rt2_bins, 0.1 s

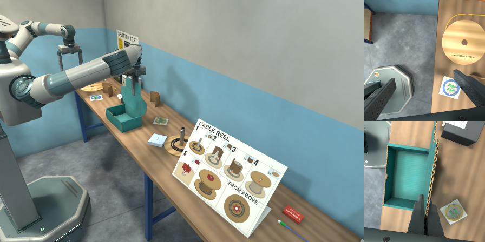R 585 -331 199, -6 0 -100, 98 -17 -6, 3. L 482 237 237, 0 17 -98, 100 0 0, 128. Base. Camera -222 -1321 755, 69 51 -51, 63 -77 8

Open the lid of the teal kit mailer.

0 123 132 127 125 114 128 254 128 128 128 128 128 128 0 128 128 128
